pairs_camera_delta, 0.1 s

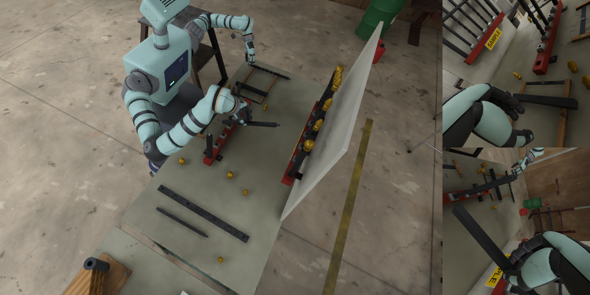R 94 -95 864, 40 69 60, 46 -72 52, 7, tips 14 31 104, 19 51 105, 5 50 105. L 162 -510 1380, -3 54 84, -44 -76 48, 24, tips 13 -21 104, 20 -58 106, 5 -58 105. Base. Camera 1015, 4 -54 -84

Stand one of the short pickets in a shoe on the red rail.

R: position x=+1 y=-41 z=-29 rotation rx=-4.5 ry=+5.6 rz=-4.4 grip=-7 thumb thumb_x=+2 thumb_y=+19 thumb_z=-8 index index_x=-1 index_y=-10 index_z=-3 middle middle_x=-1 middle_y=-8 middle_z=-4 | L: position x=+0 y=+0 z=+0 grip=-1 thumb thumb_x=+0 thumb_y=+0 thumb_z=+0 index index_x=+0 index_y=+0 index_z=+0 middle middle_x=+0 middle_y=+0 middle_z=+0
